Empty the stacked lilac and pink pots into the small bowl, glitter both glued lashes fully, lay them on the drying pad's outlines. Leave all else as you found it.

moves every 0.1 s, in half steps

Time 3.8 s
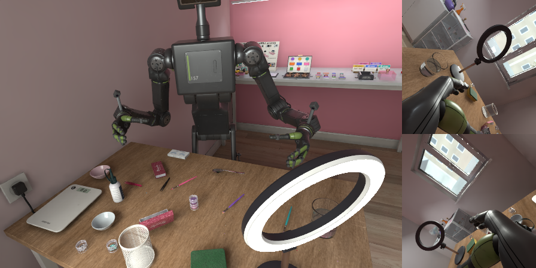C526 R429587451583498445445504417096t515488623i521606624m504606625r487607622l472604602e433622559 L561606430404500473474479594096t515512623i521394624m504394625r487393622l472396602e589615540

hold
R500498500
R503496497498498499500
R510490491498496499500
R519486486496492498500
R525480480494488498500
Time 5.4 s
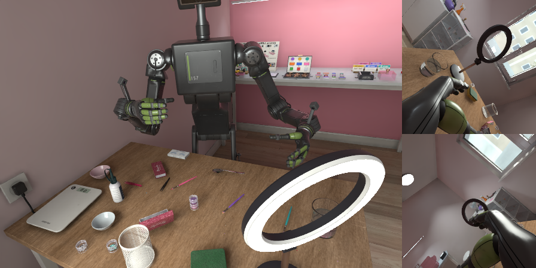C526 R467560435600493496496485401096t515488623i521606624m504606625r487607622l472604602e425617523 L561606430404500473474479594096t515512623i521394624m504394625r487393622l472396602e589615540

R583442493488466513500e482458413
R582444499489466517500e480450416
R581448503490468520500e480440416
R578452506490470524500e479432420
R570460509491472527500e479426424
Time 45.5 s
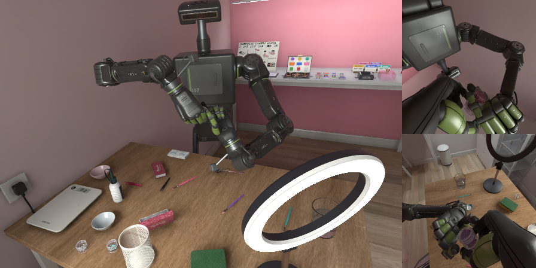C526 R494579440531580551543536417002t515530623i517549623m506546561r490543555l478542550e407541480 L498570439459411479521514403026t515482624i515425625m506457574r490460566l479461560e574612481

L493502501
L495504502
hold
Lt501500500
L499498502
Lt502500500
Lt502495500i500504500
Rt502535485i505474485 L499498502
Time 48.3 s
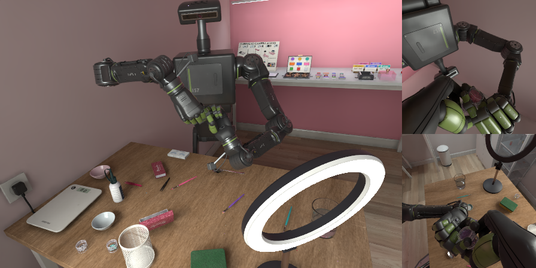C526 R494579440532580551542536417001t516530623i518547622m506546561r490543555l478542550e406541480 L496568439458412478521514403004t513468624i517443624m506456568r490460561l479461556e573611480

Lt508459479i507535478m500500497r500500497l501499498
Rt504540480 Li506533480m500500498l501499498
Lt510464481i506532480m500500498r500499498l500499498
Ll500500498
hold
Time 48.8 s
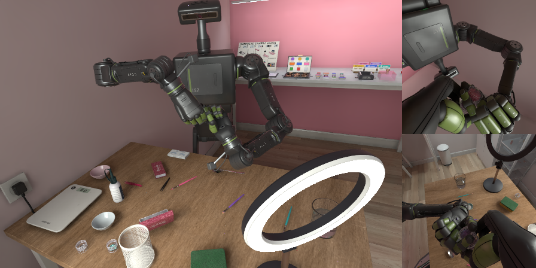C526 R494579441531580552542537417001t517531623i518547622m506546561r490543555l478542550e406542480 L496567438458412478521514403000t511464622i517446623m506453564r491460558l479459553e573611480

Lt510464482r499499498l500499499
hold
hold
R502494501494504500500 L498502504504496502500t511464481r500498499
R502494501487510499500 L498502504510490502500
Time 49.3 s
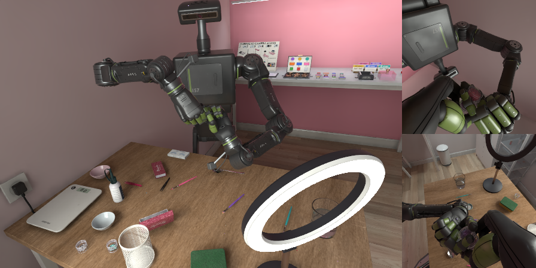C526 R494579440532581550541536416001t517531623i518547622m506546561r490543555l478542550e406541480 L496567438459412477523514404000t512464622i517446623m506453563r490458556l478458551e573611481

R502494501486514498500 L498502504514486502500
R502492501484514498500 L498502504516486502500
R500492500481514499500 L498502504519486501500i506531481
R501492498481516499500 L498504504519484501500
R501490498481516499500 L498506504517482500500i506529483
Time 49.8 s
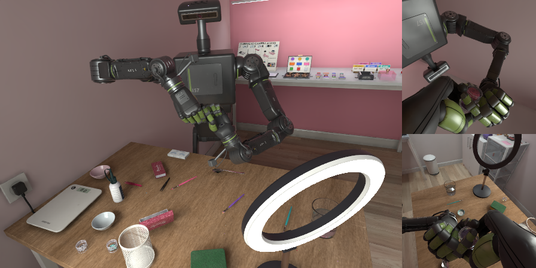C526 R494579440538586534530523407001t517531623i518547622m506547561r490543555l478542550e401539484 L496567438464416460535527410000t516464622i517448622m506454560r490457556l478458551e577616487

R501490498481516499500e490480513 L498506504519482501500
R501490498481518499500e492476514 L499504502519484501500
R501490498481518499500 L498504504519484501500
R503490499484512498500 L499506502515486500500t502465481
L499506502t500464481i507531481
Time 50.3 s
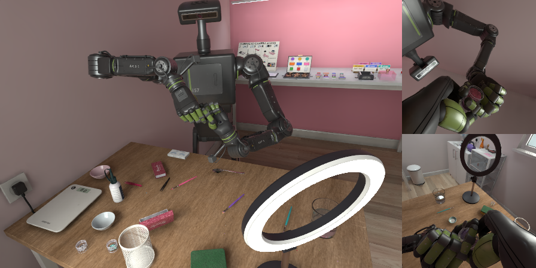C526 R494579439543589517518510402001t516530623i518547622m506547561r490543555l478542550e399535487 L497567437471422445546539420000t521463622i517447622m506455559r490457556l478458551e578621494

R500490500496504500500 L497506501504496500500
R500492500 L498508499
hold
hold
hold
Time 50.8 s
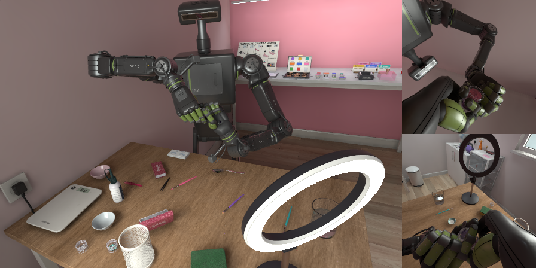C526 R494579439543589516517510402001t515530623i518547622m506547561r490543555l478542550e399535487 L497567437471422445546540420000t521464622i517447622m506455559r490457556l478458551e578621495

hold
hold
Rt505539481i507470479r500500501l500500501
R500490500t503527490i503483490m501500502r500499502
Rt501505499i499509501m501498505r500498506l501499504
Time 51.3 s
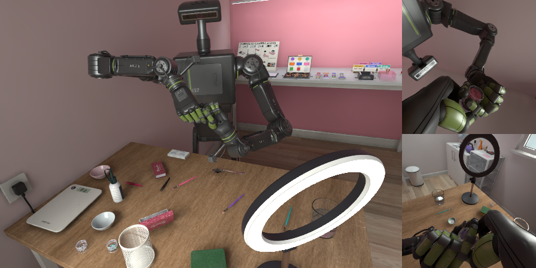C526 R494579439543589516517510402002t515530623i518547622m506547561r490543556l478542551e399535487 L497567437472422445546540420000t521464622i517447622m506455559r490457556l478458551e578621495

Rt499491501i497526503m500497511r500496507l501497507
Rt500489502i497527503m500496512r500498508l501498505
Rt500489501i497522501m500498509
Rt501491501i499507500m500499506r500501503l500500502
Rm500500502 Li506528483
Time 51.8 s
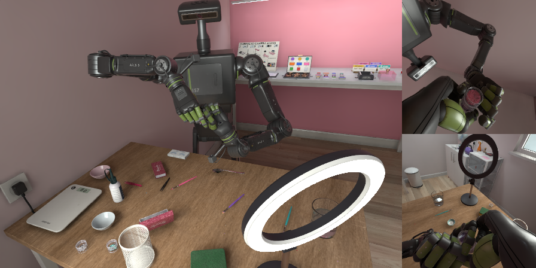C526 R494578438543589515516508402024t514520624i515576625m506543574r490540565l479540557e399535487 L496568437471423443547540421000t519464622i517450621m506454561r490457556l478458551e578622495

Rt502494500i500498500l500500502
R498494504m500501500 L500498500
R498492504t503496500i500499500m500501499
R497490501l500499501
R497490501t504498500 Lt503464480
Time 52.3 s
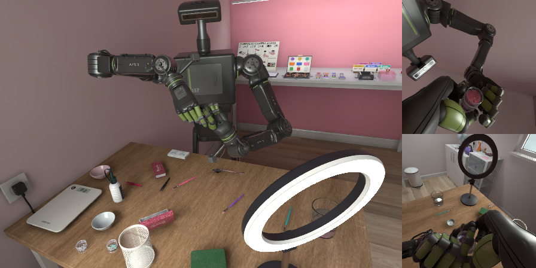C526 R494578438543589515516508402027t513517624i515575625m506544574r490540566l478540559e399534487 L496568437472423443547541422000t519464622i517449621m506454561r490457556l478458551e578622496

R497488501
R497490503502498501500t504500500
R496492505512488503500
R495494507522480505500t504501500l501500500
R496496505524476505500
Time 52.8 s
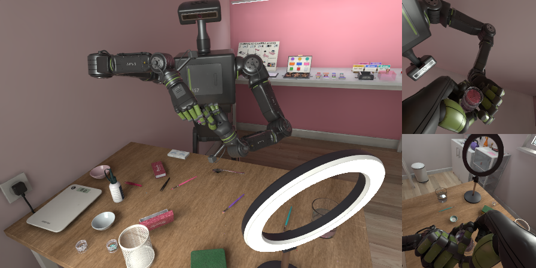C526 R492576439540588525524517404027t516517624i515575625m506544574r490540566l478539560e400535486 L496568437472423443547541422000t520464622i517450621m506454561r490457556l478458551e578622495

R497500501524474503500t502501500
R496504498525474502500t501501501
R496504500523478501500t500501501 Lt502470486i504521489m500501501l500500499
R497502501514486502500t498501500 Lt501474489i503517493
hold
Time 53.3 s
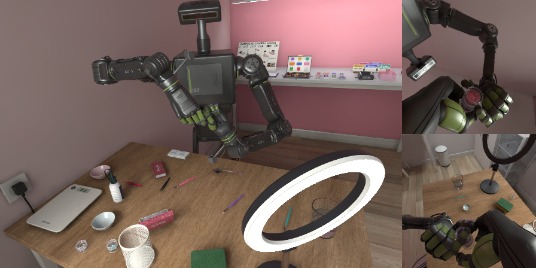C526 R491577439531581550542535417026t517519625i515575625m506544574r490540566l479539560e405540481 L496568437472423443547541422000t520464622i517449622m506454561r490457556l478458551e578622495

R500498504 Li503518492m500501502
Rt499500500 Li504520490
Rt499502500i500498500
R499502502t499505500i500495500
R500506504503500499500
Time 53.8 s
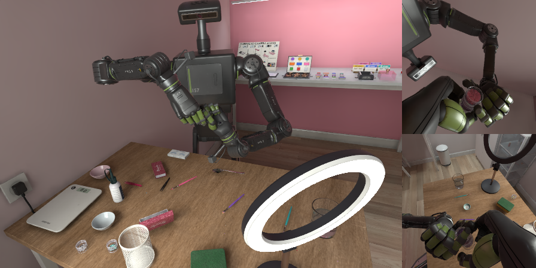C526 R491577440530581550542536417023t515521624i515574625m506544574r490540566l479539560e405540481 L496568437472423443547541422000t520464622i517448622m506454561r490457556l478458550e578622495

R500506504t500504500i500498500
R500502504t500504500i500501500
R502502505t500504500
R501504507t500504500
R501504507t500504500
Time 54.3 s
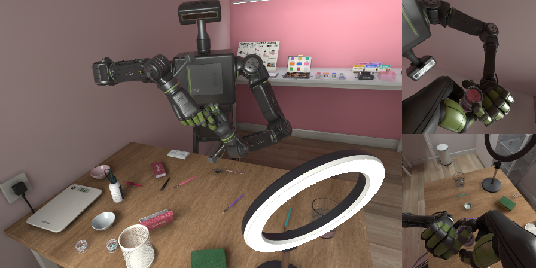C526 R491578441531580551543537417016t515527624i515574625m506544574r490540566l479539560e405541481 L496568437472423443547541422000t520464622i517448622m506454561r490457556l478458550e578622495

R502502505t500504500e499496502
R502502505t500504500e503496499
R502502505t500504500
R502502505t500503500
Rt500504500
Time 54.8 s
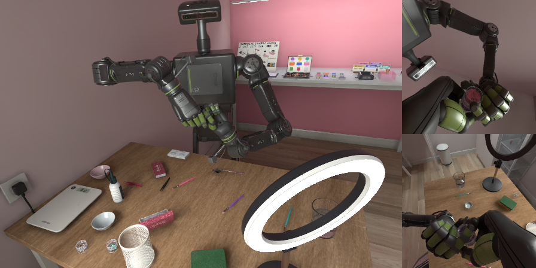C526 R492580441531580551542536417011t515533624i515574625m506544574r490540566l479539560e404541481 L496568437472423443547541422000t520464622i517449622m506454561r490457556l478458550e578622495

R501500503t500504500
Rt500504500
Rt500501499i501497500 Lt502473488i504518491
Rt500505498i501493499m500500498r500500498l500500498
Rt500509496i501489498m500500497r500500497
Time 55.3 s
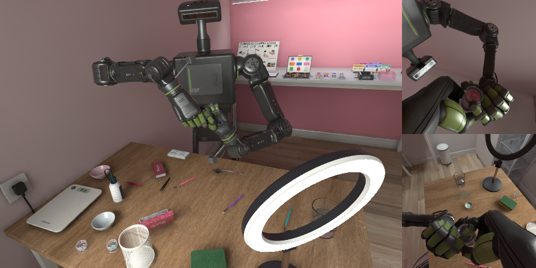C526 R492580441531580551542537417008t515535624i515571625m506544574r490540566l479539560e404541481 L496568437472423443547540422000t521464622i517449622m506454561r490457556l478458550e578622495

Rt501510497m500500497l501500497
Rt500507498i500495499m500500497r500500497
Rt501511497i501491498m500500497r500500497l501501497
Rt501512496i501490498m500500497
Rt502510497i501492498m500500497r500500497l500500498
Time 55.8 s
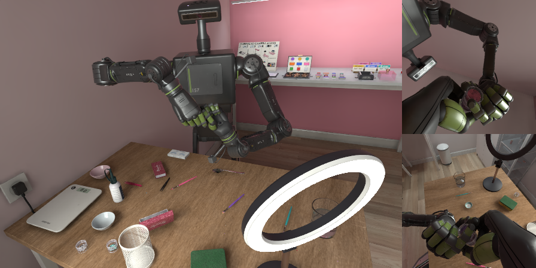C526 R492580442531580551543537417005t515537624i516569625m506544569r490540561l479540555e404541481 L496568437472423443547540422000t521464622i517449622m506454561r490457556l478458550e578622495

Ri501492498m500500497l500500498
Rm500500497r500501497l500500498
Rm500500497l500501498
hold
Rt501510497m500501498r500501498l500501499 Lt500479492i502513495
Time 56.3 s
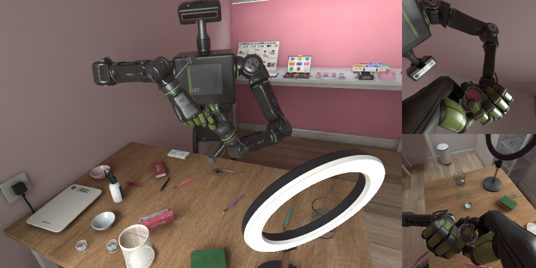C526 R492580441531580551543537417004t515537624i516568625m506544564r490541558l479540552e404541481 L496568437472423443547540421000t521464622i517449622m506454561r490457556l478458550e578622495

Lt500493498i501505499m500500501
L500500504t500501500i500499500
Rr499501499l500501499 Lt500503500i500498500
Lt501504500i500497500
Lt498512501i499484502m500499504r500502504l500502503
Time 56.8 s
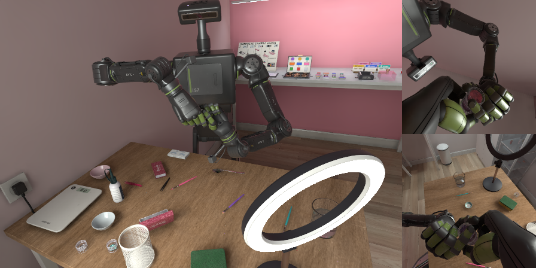C526 R492580441531580551542536417003t515539623i516568624m506545563r490542556l478542551e404541481 L496568437472423443547540421004t521469623i517445623m506454562r490457556l478458550e578622496

Lt495515501i498480502m500501505r500501503l500501503
Lt494512501i498485502m500502506r500502507l501502506
Rt502508497i501491498r500501500 Lt496504501m500502508r500500504l501501503
Rt502511496i501488497 Lm500501506r500501503l500500502
Rt502513495i501486496 Li500499500m500499506r500500502l501501503
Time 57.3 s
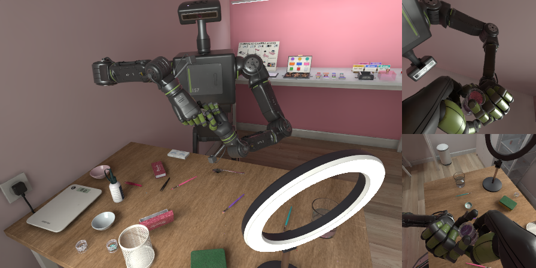C526 R492580441531580551542536417002t516539623i516567624m507545563r490543556l478542551e404541481 L496568437472423443547541422026t515482624i515427625m506456569r490459562l478461556e578622496

Rt502516494i501485496 L501498503t500499500m500500505r500500502
Rt502518493i502483495 L500500504m500500506r500500502
Rt502521491i502481494 L501502507m500500506r500500502l500500501
Ri502482494 L501504507m500500505l500499501
Rt502519492i501484495 L502504505r500501501
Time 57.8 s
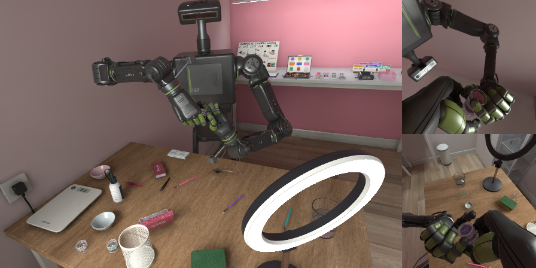C526 R492580441531580551543536417000t516540623i516564624m507545562r490543556l478542551e404541481 L497569438472423443547541422025t515481625i515426625m506457577r490459565l479461559e579622497

Rt501514495i502488497 L502504505497502501500m500500502
L500502504491510501500m500499500
Ri502487496 L499500502483518500500m500499498
Rt501514495 L498500499478520500500m500500497
L496502498479520498500
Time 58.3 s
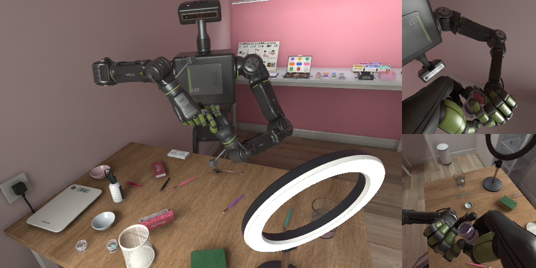C526 R492580441531580551542537417000t516540623i516565624m507545562r490543556l478542551e405541481 L497570439466417455538531413025t515481625i515426625m506456576r490460566l479461559e577619491

L496502500479522498500m500500498
L496504500479522498500
L494504500479520498500
L494506500481518499500
Rt501515494i502485496 L496502500489512500500
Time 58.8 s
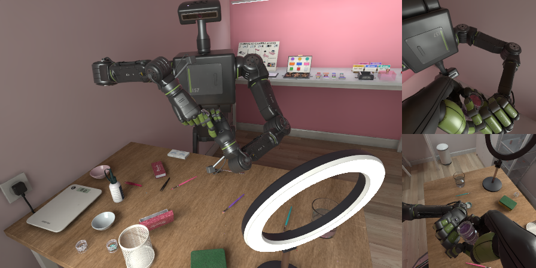C526 R492580441531580551542537417000t516540623i515565624m507545562r490543556l478542551e404541481 L495572439459411479520513403025t514481625i515426625m506456575r490460566l479461559e570613481

Rt501518493i503483495
Rt501520491i503481493
Rt501521491i503479493 L498498504500500500500
Lt502497500i500502500
Rt502522491 L497496501t502494500i500505500
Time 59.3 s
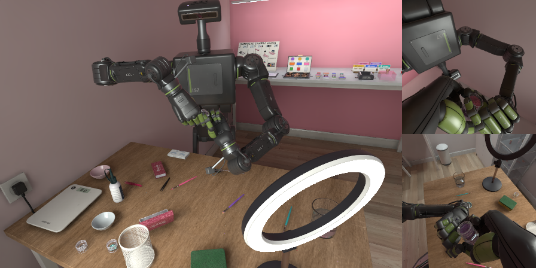C526 R492580441531580551542537417000t516541623i515564624m507545562r490543556l478542551e404541481 L495572439458411482518511402024t513480624i515426625m506456575r490460566l479461559e570612480

L496494500
L496494500t502495500i500505500
Rt502522490i504479492 L495492502t502495500i500505500
L495492502t502495500
L495490502t502499500i500505500
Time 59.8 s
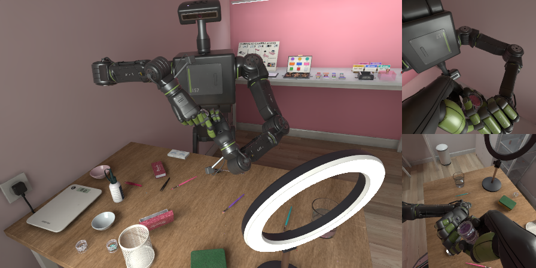C526 R492580441531580551542536417000t517541623i516564624m507545562r490543556l478542551e404541481 L495572439458411482519511402016t513476625i515433625m506456574r490460566l479461559e569612480

L494488500i500505500
L494488500i500505500
L493488501i500505500
L493488501i500505500
L493488501i501505500
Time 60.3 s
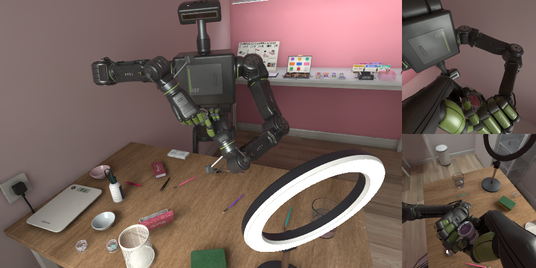C526 R491579441532580550542536417000t517541623i517564624m507546562r490543556l478542551e404541482 L494571439458411481519512402014t513477625i515440626m506456573r490460566l479461559e569612480

Li501505500
L494490500i501505500
Lt502495499i500502499
Lt503491498i501506497m500501500r500500499l500500499
R507504509 L495490502t503487498i501510496m500500497r500500497l500500497
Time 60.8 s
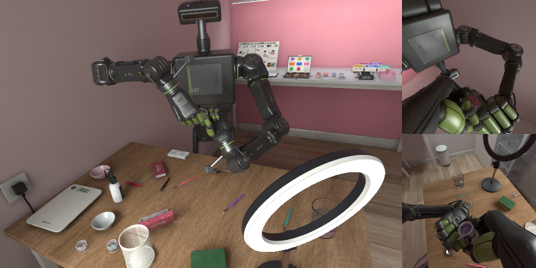C526 R491579441532580550542536416000t517541623i517564624m507546562r490543556l478542551e404541482 L494570439458411481519512402011t513476624i516444625m506456573r490460566l479461559e569611479

Lt503487497i501511496
L496492500i501509497m500500497r500500497
Lm500500497r500500497l501499498
Lt504480495i503514494m500500497l501499498
Lt505466487i506527485r500500497l501499498
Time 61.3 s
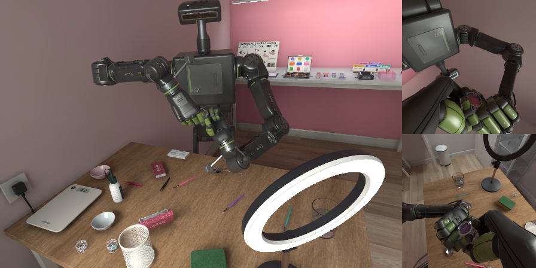C526 R491579441532580550542536416000t517541623i517564624m507546562r490543556l478542551e404541482 L494570439458411481519512402008t513474624i517447624m506454568r490460561l479460556e569611479

Lt507458481i508534477m500500498l500500498
Li506532478r500499497l500500498
Lt506460481i507529480m500501500l500500498
Lt505462482i506527482m500502500l500499498
Lr499499498
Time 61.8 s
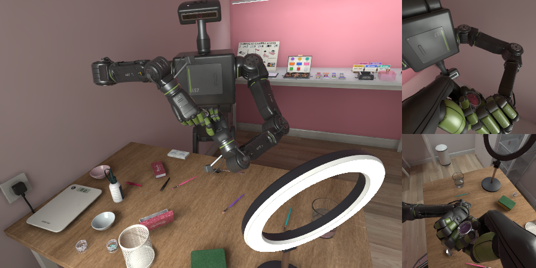C526 R491580441532580550542536416000t517541623i516564624m507545561r490543556l478542551e404541482 L494570439458411481519512402003t515471623i518453621m506452564r490459558l479459552e569611479

Lt505461481l500499499
hold
Lr500498499
hold
hold
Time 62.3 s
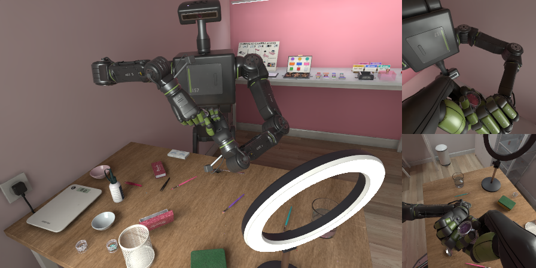C526 R491580441532580550541536416000t517541623i516564624m507545561r490543556l478542551e404541482 L494569439458411481519512403003t515471623i518453622m506452564r490457556l478458551e569611479

L499498502
L501500503
L501500503
L501500503t506460481i507530480
L501502503
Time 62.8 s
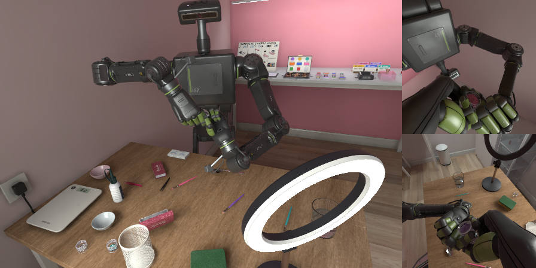C526 R492580441531580551542536417000t518541623i516564624m507545561r490543556l478542551e404541481 L494570439458411481519512402003t515470623i518453622m506452564r490457556l478458551e569612480

L501502503
L501500503
hold
hold
hold
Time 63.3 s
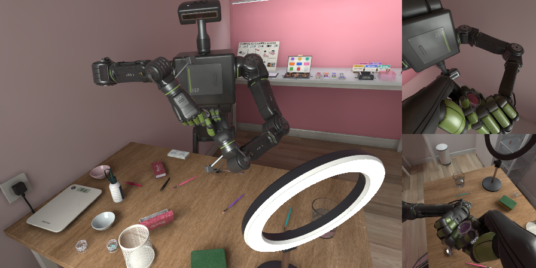C526 R492580441531580551542536417000t518541623i516564624m507545561r490543556l478542551e404541481 L494570439458411481519512402003t515470623i518453622m506452563r490457556l478458551e569612480

Rt500521491
R501494503t499510495i501488496m500498503r500499502l500499501
R500492500t498491500i500501500m500498508r500499504l501498505
R500490500t497479501i499509501m500498512r500498508l500499505
R498490499t497478501i499510501m500500511r500499505l500499504 Li507531479m500502500
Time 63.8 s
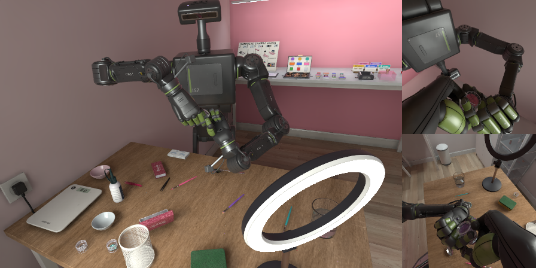C526 R492579441531580551542537417013t516528624i515570625m507543570r490541562l478540556e404541481 L494570439458411481519512402002t515470623i518453622m506453563r490457556l478458551e569612480

R499490497t499484501i500509501m499501508 L499500502497500501500
R499490497t500494500i500506500r500500502l501500502 L500500504498498506500
R499492497t501500500m500500501 L502500505495496511500
R502496496t500501500m500500499r500500502 L502500505495496513500
R506500496i501501500l500500501 L500500504495496513500
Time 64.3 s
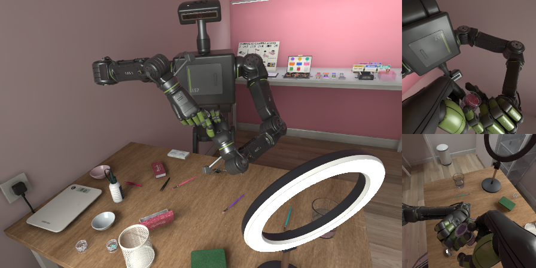C526 R491578440531580551542537417026t515519624i515577625m506544575r490541565l479540558e405540481 L495570439465408484521509403002t515470623i518453622m506453562r490457556l478458551e567612480

R506502496500498500500i501500500r500499501 L502500505495496513500
R506502496i501500500 L502500505495496513500
Rl500499501 L500498504496498509500
Ri500501500
hold
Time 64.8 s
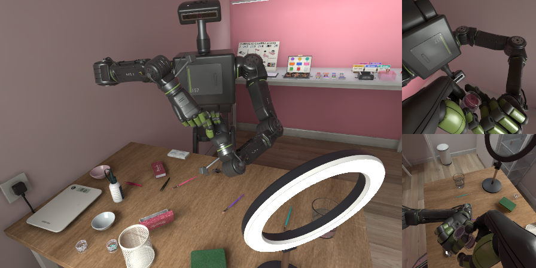C526 R492578439530580551543537417025t515519624i515574625m506543574r490540566l478539559e406541480 L496571440472405486522508403002t515470623i518453622m506453562r490457556l478458551e563613480

Rl501500500
Ri500502501
Rt500505500i500497501
R503502503i500496500
Rt500505500i500494500
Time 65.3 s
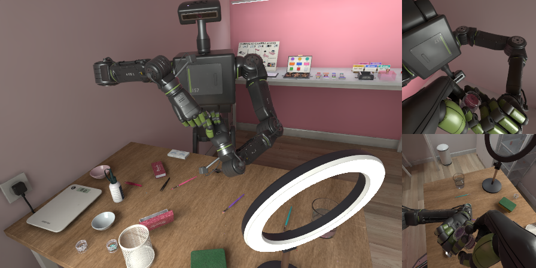C526 R492579439531580551543537417019t515523624i515571625m506543574r490540566l479539559e406541480 L496571440472405486522508403002t515470623i518453622m506453562r490457556l478458551e563613480

R504504506t500504500i500494500
R504504506t500504500i500495500
R503504508t500504500i501493500
R503506508t500505500i501493500
R505506509t500505500i501493500
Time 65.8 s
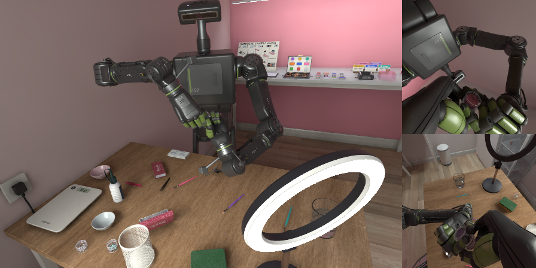C526 R493580439531580551543536417011t515528625i515565626m506543574r490540566l479539559e406541480 L496571440472405486522508403002t515470623i518453622m506453562r490457556l478458551e563613480

R504506510t500500499i501492500
R504506510t500499499i501492499
Rt500499500i501491499
R504506510i501492499
Rt501504499i501493498
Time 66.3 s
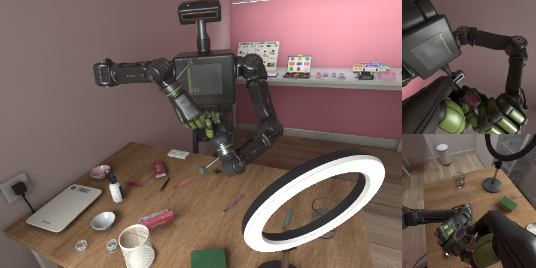C526 R493581440531580551543536417010t514526625i515559627m506543573r490540566l479539559e406542480 L496571440472405486522508403002t515470623i518453622m506453562r490457556l478458551e563614480

Rt501510498i502490496m500500498r500501498l500500498
Rt501513497i502487495m500500497r500500497
Rt501512497i502489496m500500497r500500497l501500497
Rm500500497r500500497
Ri502489497m500500497r500500497l501501498
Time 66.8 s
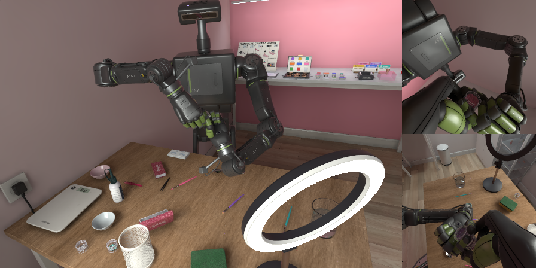C526 R493581440531580551543536417006t515530624i516557625m506544569r490540562l479539556e406542480 L496571440472405486522508403002t515470623i518453622m506453562r490457556l478458551e563614480

Rm500500497r500500497l500500498
Rt502513496i503486495m500500497r500500497l500500498
Rt503525491i505473488m500500497r500501498l500500498
Rt505538481i508462476r500501498l500501498
Rt506539480i508462475m500501498r500501498
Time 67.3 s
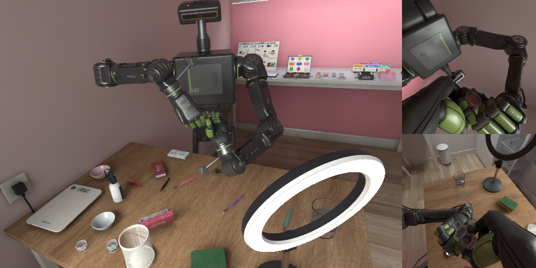C526 R493581440531580551543537417001t515533622i517553624m506544564r490541558l479540553e406542480 L496571440473405486522508403002t514470623i518453622m506453562r490457556l478458551e563614480

R503500508500498500500t505538481i508463475m500501498l500501499
Ri508465478r500501498l500501499
Rl500501499
Rl500501499
Ri508465477r499501499
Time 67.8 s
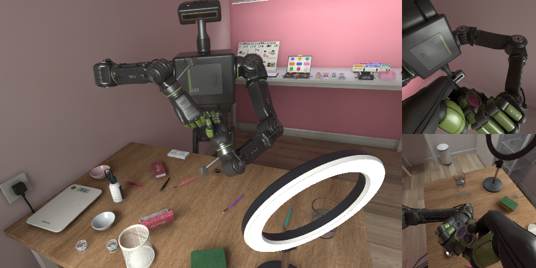C526 R493581440531580551543536417001t515533622i517552623m506546563r490542556l478542551e406542480 L496571440473405486522508403002t514470623i518453622m506453562r490457556l478458551e563613480

hold
hold
hold
hold
hold
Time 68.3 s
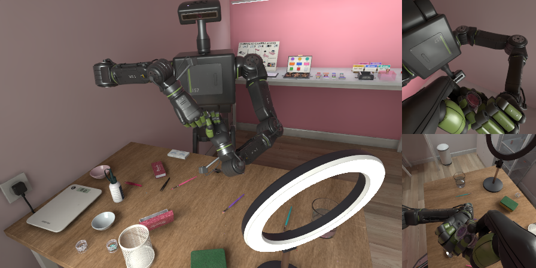C526 R493581440531580551543536417001t515533622i517552623m506546563r490542556l478542551e406542480 L496571440473405486522508403002t514470623i518453622m506453562r490457556l478458551e563613480

hold
Rt505534483i507467480m500499500r500501500
Rt503527489i505473486m500499499r500501499l500500499
Rt503520493i504480491
Rt501512497i502487496m500500499
R501500507t501508498i501490497
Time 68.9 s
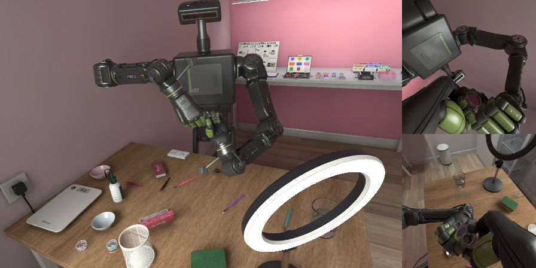C526 R493581440531580551543536417002t515532623i516554624m506545562r490543555l478542550e406542480 L496571440473405486522508403002t514470623i518453622m506453562r490457556l478458551e563613480

R500502506t501506499i501492498
Rt501505500i501492498m500500501l501500501
R498504506t500504500i501493498m500499502r500500501
Rt500503499i501494498m500499503r500499502l501499502
Rt500503499i501494498m500499503r500499503l501499502
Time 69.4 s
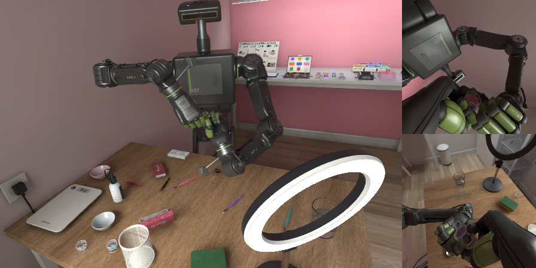C526 R493582440531580551543536417005t515530624i516556625m506545563r490543556l478542551e406542480 L495571440472405486522508403002t515470623i518453622m506453562r490457556l478458551e563614480

Rt500502500i501495499m500499503l501499502
Ri501496499m500499503r500499502l501499502
Rt499502500r500499502l500499502
Rm500500503r500499502
Rr500500502l500500502
